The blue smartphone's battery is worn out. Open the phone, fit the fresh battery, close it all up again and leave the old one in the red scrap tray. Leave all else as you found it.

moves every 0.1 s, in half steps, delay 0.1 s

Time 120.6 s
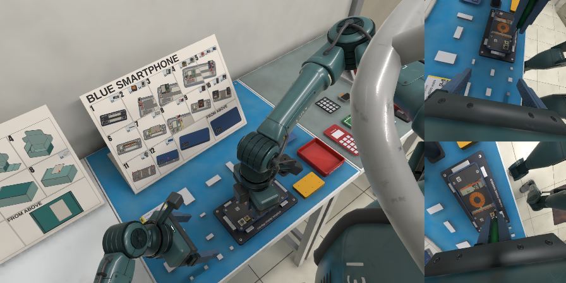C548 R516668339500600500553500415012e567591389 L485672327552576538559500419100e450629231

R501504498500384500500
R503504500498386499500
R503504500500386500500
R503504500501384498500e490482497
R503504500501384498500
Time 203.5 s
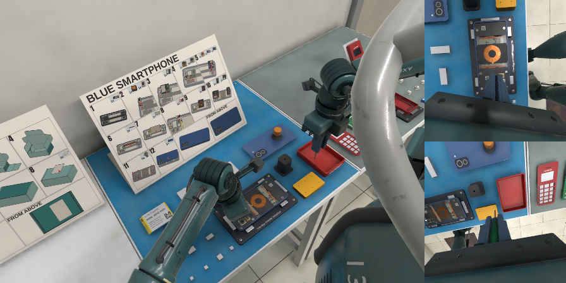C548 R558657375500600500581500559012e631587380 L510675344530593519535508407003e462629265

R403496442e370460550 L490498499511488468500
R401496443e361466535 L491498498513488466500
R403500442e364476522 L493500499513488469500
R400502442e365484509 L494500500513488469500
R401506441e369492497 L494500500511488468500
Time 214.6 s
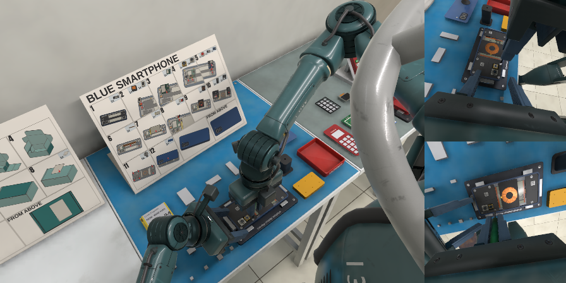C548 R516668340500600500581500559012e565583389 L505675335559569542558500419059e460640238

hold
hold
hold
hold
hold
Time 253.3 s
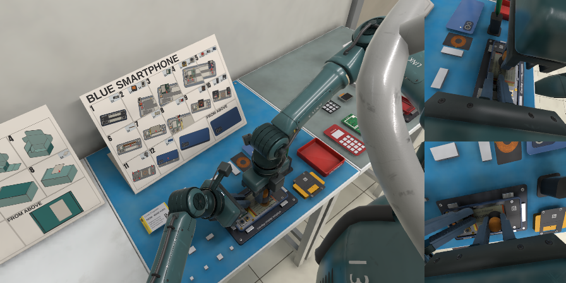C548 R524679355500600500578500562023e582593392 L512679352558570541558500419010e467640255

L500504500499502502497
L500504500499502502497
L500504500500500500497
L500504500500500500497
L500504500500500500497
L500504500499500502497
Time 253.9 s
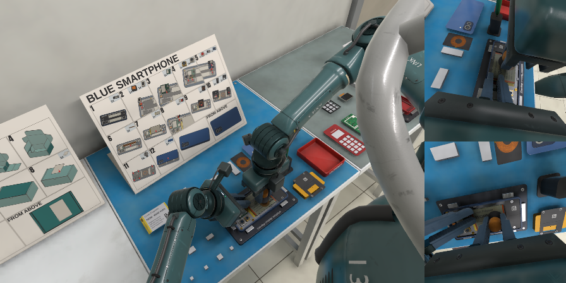C548 R524679355500600500578500562023e582593392 L512679352558571541558500419010e467640255

hold
L500504500498500499497
L500504500498500499497
hold
hold
L500502500500500500497
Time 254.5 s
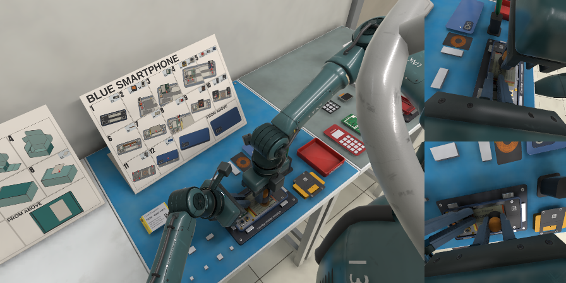C548 R524679355500600500578500562023e582593392 L512679352558571541558500419010e467640256

L500502500500500500497
L502500501
L502498501
L502496501
L502494501
hold
L499494502
hold
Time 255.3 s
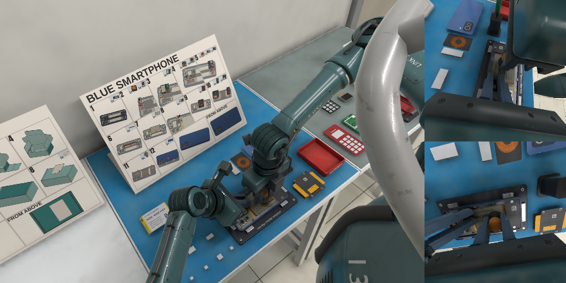C548 R524679355500600500578500562023e582593392 L512678352558571541558500419010e467639256

L497498500
L498498499
hold
hold
hold
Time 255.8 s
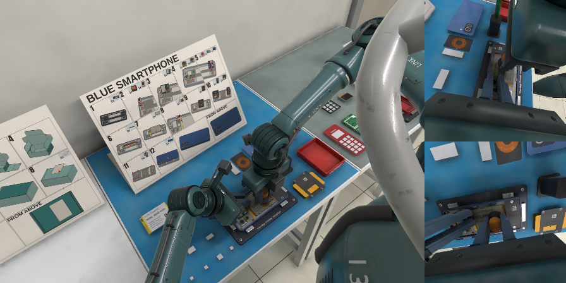C548 R524679355500600500578500562023e582593392 L512677352558571541558500419010e467639256

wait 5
L499500502
hold
hold
hold
R500506500 L492490494
R500504500 L484478482
R500502500 L478474455
R500500500 L478478430
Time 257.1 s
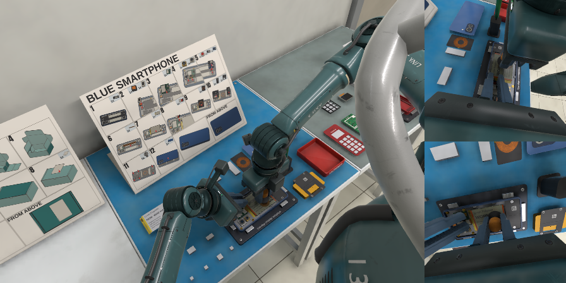C548 R524679355500600500578500562023e582593392 L509673348557571541559500419010e464638251

R500492500 L491488411
R504480501500502500500 L507496407
R522466508500508500500 L519500415
R544462516500516500500 L519502427
R565474528500532500500 L514502452
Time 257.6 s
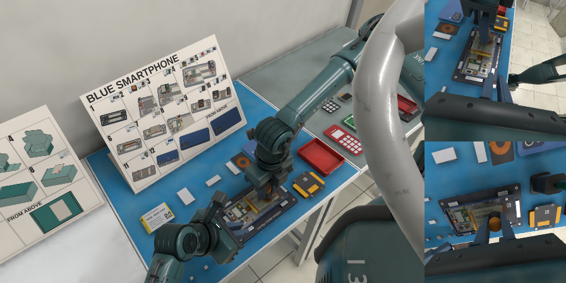C548 R527674356500600500581500559023e585592392 L510672327557571542559500419010e459639234

R580488536500546500500 L508502475
R586494541500552500500 L502502491
R584494539500554500500
R570496535501552498500 L500500500
R555498531500550497500
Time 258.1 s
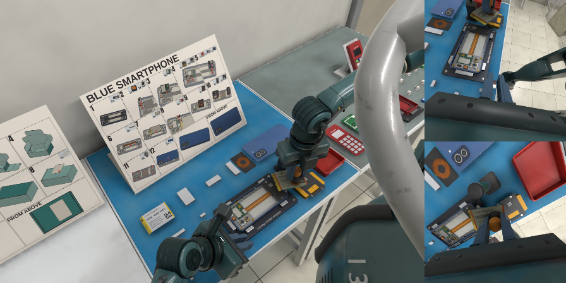C548 R548671366499600500598501520023e612589389 L511672322558571541558500419010e459639228

R545500527498550499500
R539500525500552500500
R535502524500554500500
R532502524500554500500
R533500525500554500500
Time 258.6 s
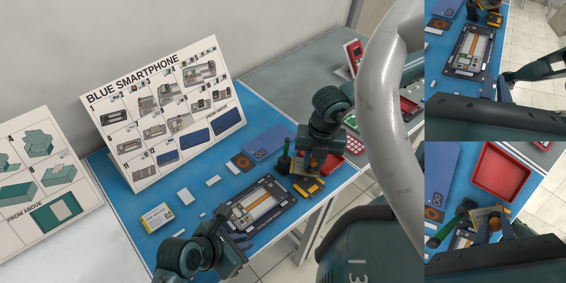C548 R559671372500600500596500473023e627589382 L511672322558571541558500419010e459639228

R535500527500554500500
R533502525500552500500
R532506527501552498500
R534512531501548498500
R537518534502542501500
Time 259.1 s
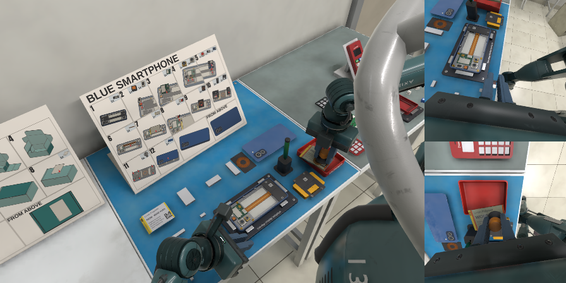C548 R568672380500600500570500428023e637588376 L511672322558571541558500419010e459639228

R531518528502530501500
R520514517500516500500
R508508506500506500500
R502502501500502500500
R500500500
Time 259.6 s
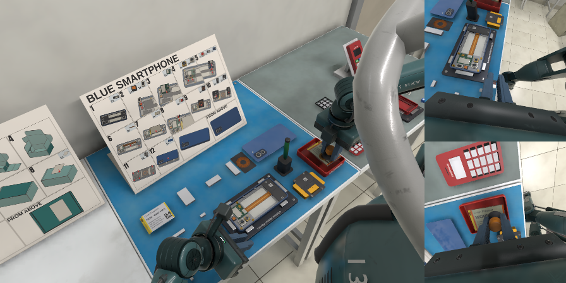C548 R573675384500600500558500418023e640588373 L511672322558571541558500419010e459639228

hold
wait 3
R502510501
R502520501
R502526501
R500526500
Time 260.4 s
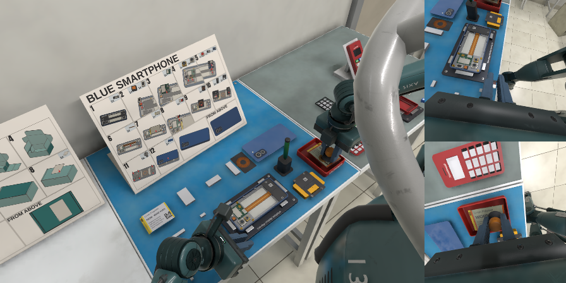C548 R573678385500600500558500418023e639588374 L511672322558571541558500419010e459639228

R500520500
R500516500
R500522500
R500532500502500501500
R501532498511500509500
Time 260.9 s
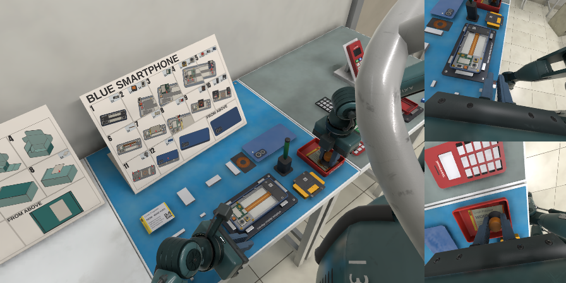C548 R573682385500600501558501418023e637588376 L511672322558571541558500419010e459639228

R503530500521500515500
R504530498527500520500
R503530497526500522500
R503530497516500516500
R501528498505500507500
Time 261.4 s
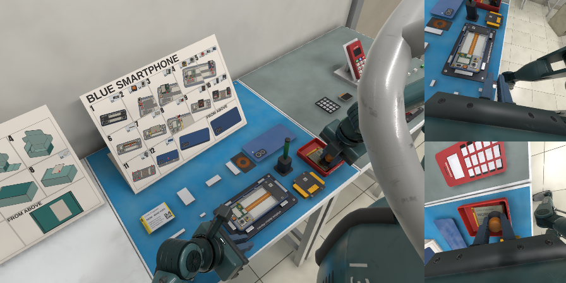C548 R573682384485596522556526422023e643586370 L511672322558570541558500419010e459639228

R501518498
R500504497
R500484497
R500466497497500500500e517496483
R498462496492496494500e512498489
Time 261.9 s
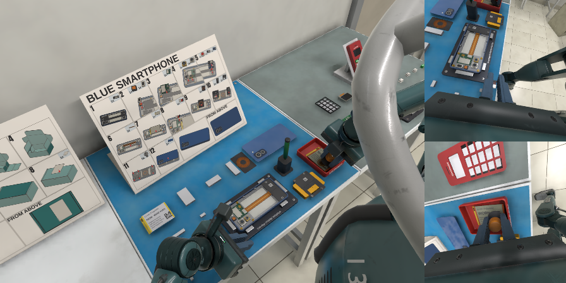C548 R573680384485596521556526422023e644586369 L511672323558571541558500419010e459640228

R500470494485492487500e497504503
R498480493479488482500
R498484490477488481500
R498488490480490483500
R500492494486494488500
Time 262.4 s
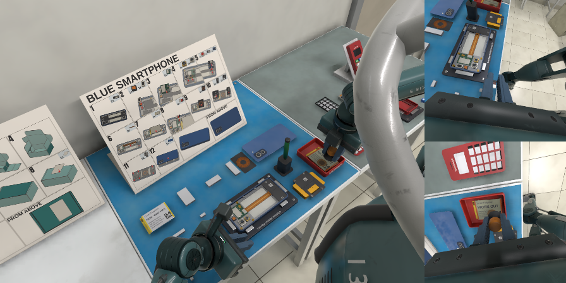C548 R573673382496600505565506424023e643587370 L511672322558571541558500419010e459639228

R500496497
hold
R500500500500500500500
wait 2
R486500491500490500500
R470496483500476500500
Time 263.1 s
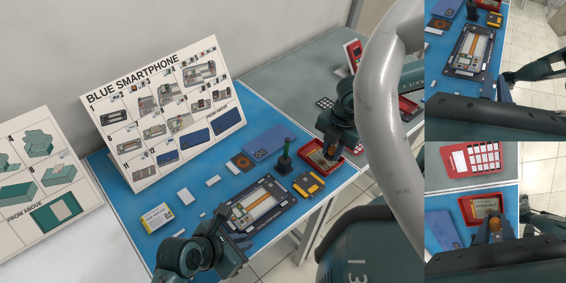C548 R573672381500600501566500425023e641587372 L511672322558571541558500419010e459639228

R449494473500462500500
R435492466500452500500
R427492462500448500500
R424492463500448500500
R419492466500450500500e410508545
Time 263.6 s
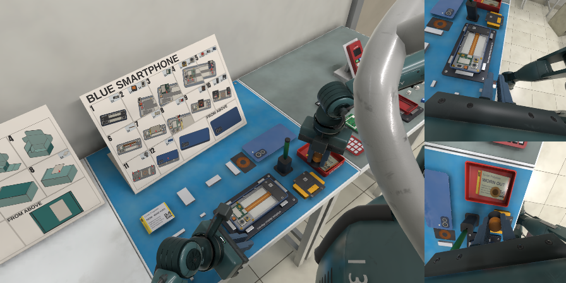C548 R559670374500600501588500452023e629589381 L511672322558571541558500419010e459639228

R412494471500454500500
R401500475499458502500
R394504474497462500500
R390504476500464500500
R390502478500464500500
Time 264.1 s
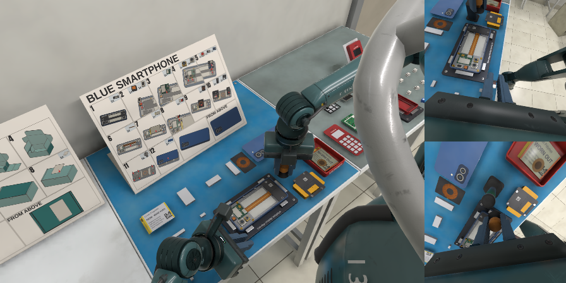C548 R535670367500600500600500491023e602592391 L511672322558571541558500419010e459639228

R389500480499464502500
R390500481500466503500e387504489
R393500478502466501500e392500483
R393498478502464501500
R390498481499464502500
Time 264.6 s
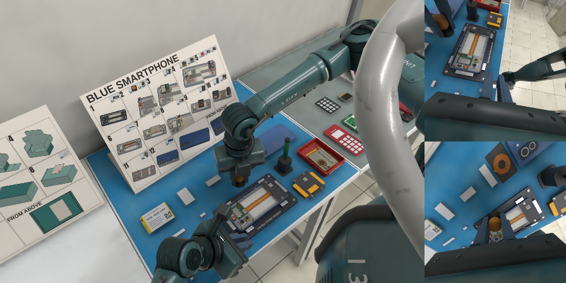C548 R506670361500600500597500523023e572594390 L511672322558571541558500419010e459639228

R389500480499466502500
R391504477502466501500
R391506474502466501500
R396512468502474501500
R403518463502486501500
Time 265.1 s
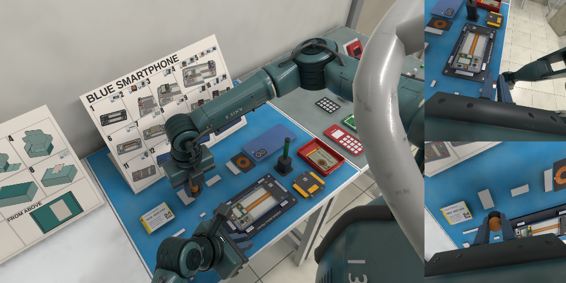C548 R474671354501600500583500555023e541597375 L511672322558571541558500419010e459639228

R410524461500494503500
R421524463
R447518473
R470510486
R490506497
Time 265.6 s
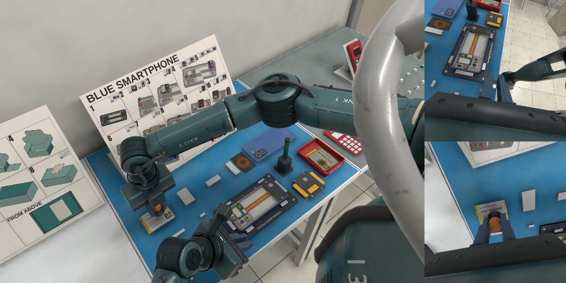C548 R455676345500600500581500559023e526602358 L511672322558571541558500419010e459639228

hold
hold
hold
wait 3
R500512500
R500524500501500498500
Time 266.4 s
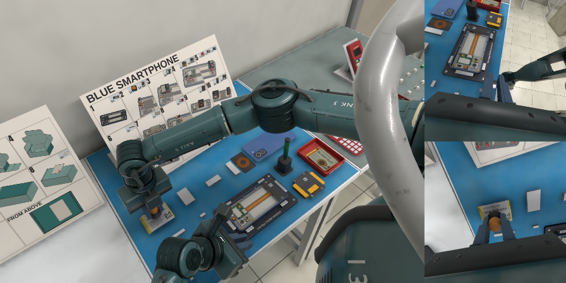C548 R454676345499600500581501559023e526602358 L511672322558571541558500419010e459639228

R500524500
R500518500
R502516501
R502516501
R500510503
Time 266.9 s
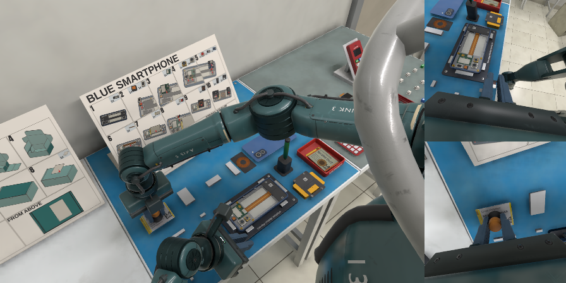C548 R454682345500600500581500559023e525605356 L511672322558571541558500419010e459639228

hold
R499504502
R499498502
R499494502
R500488500
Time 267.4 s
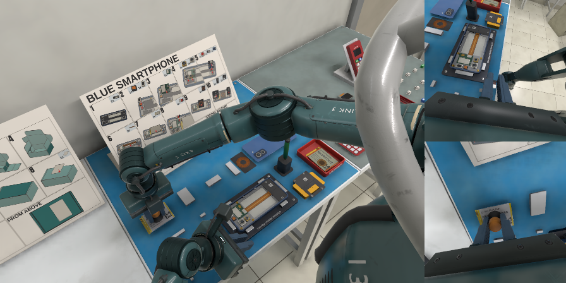C548 R454682345500600501581500559023e525605356 L511672322558571541558500419010e459640228

hold
R500494500
hold
hold
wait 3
R509482508
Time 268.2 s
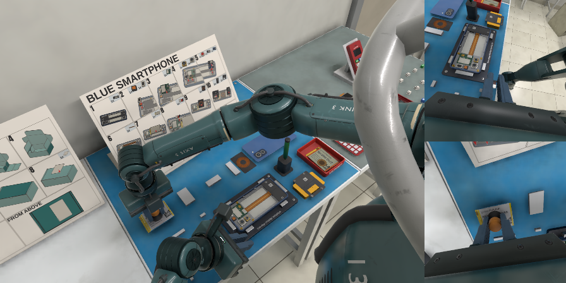C548 R454680345500600501581500559023e526604356 L511672322558571541558500419010e459639228

R523468516
R550468537
R575478550
R589488562498502499500
R592494561
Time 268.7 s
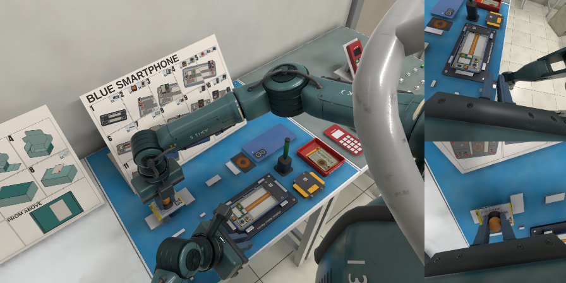C548 R464674352499600501581500559023e535600369 L511672322558571541558500419010e459639228

R596496557
R601494545
R609496523500500500500
R612498503
R615502481499498502500e591488532
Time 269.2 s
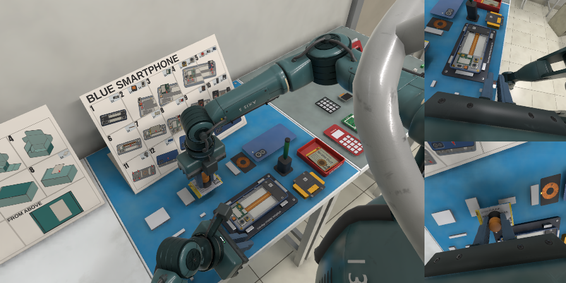C548 R492673364499600500582501558023e564596388 L511672322558571541558500419010e459639228

R611506467500498503500e583490522
R598512457
R584514456
R556514464500500500500
R529510478
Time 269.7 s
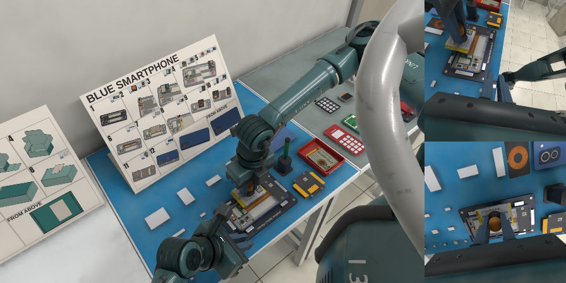C548 R518675355497600501581502559023e581596391 L511672322558571541558500419010e459639228

R510506488
hold
hold
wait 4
R500506500
R500510500
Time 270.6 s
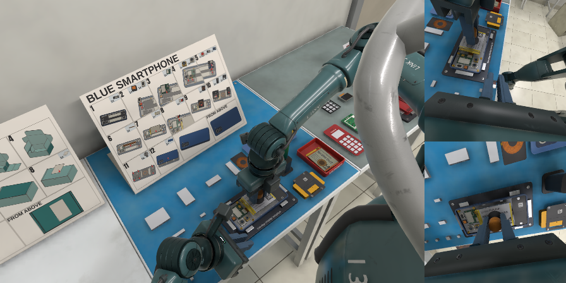C548 R520676353497600501581502559023e581596391 L511672322558571541558500419010e459639228

R502512501
R502510501
R500508500
R500508500
R503506500
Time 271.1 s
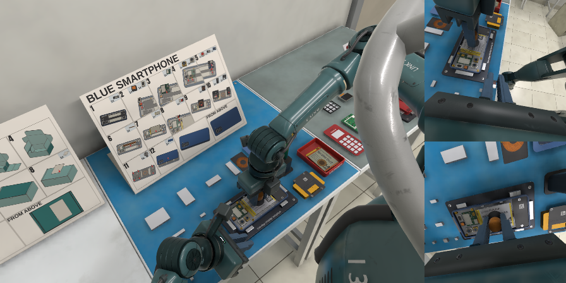C548 R520679353497600501581502559023e581598391 L511672322558571541558500419010e459639228

R506506500
R511506499
R514506499
R508506499498500499500
R508506499498500496500
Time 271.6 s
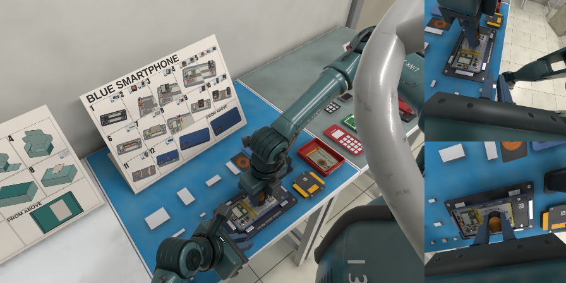C548 R521679353496600501581503559023e582598391 L511672322558571541558500419010e459639228

R508506499498500493500
R507508498499500492500
R504508498
R500508500
hold
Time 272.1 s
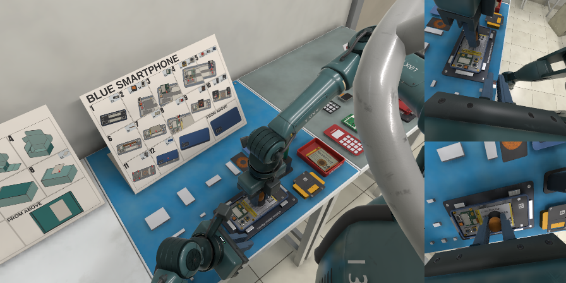C548 R521679353499600500581501559023e580598391 L511672322558571541558500419010e459639228

hold
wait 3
R500512500
R500516500499500502500
R502516501491500511500
R502514501484500523500
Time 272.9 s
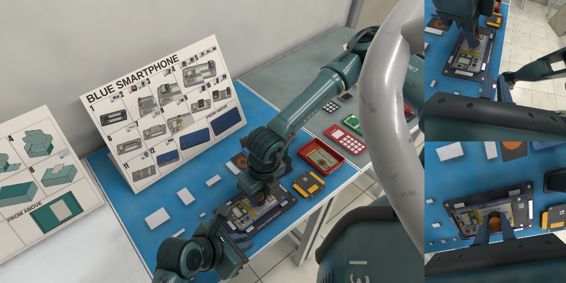C548 R521679353499600500581501559023e580598391 L511672322558571541558500419010e459639228

R503514503478500529500
R503512503478500529500
R503514503483500520500
R502512501
R502502501
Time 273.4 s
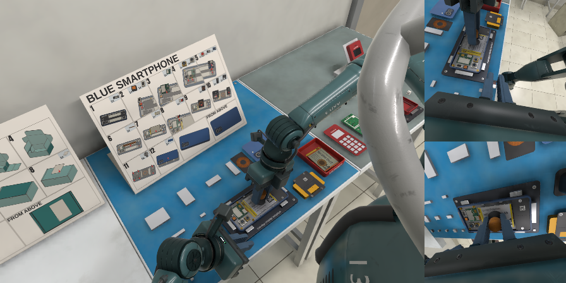C548 R521678353479597485578526557023e596598391 L511672322558571541558500419010e459639228

R502488504 L499500504
R499474517503500497500 L498500522
R496466536505500494500 L494500545
R492482569509502489500 L488504576
R487498596510502485500e479482503 L487506599
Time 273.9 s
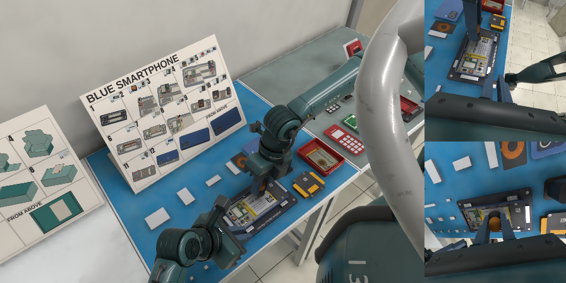C548 R521673358482598487579522557023e597596391 L510672329558571541558500419010e459640232

R482510605511500483500e468484504 L501514605
R479514603513500485500 L513522597
R478522591513500485500 L516522565
R479526579512500486500 L513518534
R483522551508500491500 L505512512
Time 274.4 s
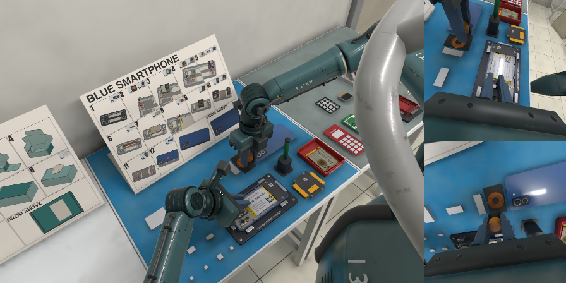C548 R516677384496600497581505558023e589593392 L512676351558571541558499419010e466639254

R491514529505500494500
R497506513
hold
hold
hold
hold
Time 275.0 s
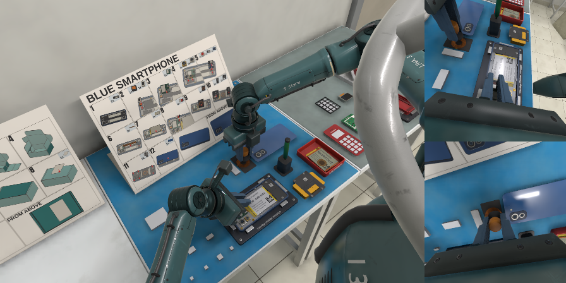C548 R514679390500600500581500558023e583595392 L512677352558571541558500419010e467640255

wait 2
L500502500
L500504500
L500506500
L500506500
hold
L500502500
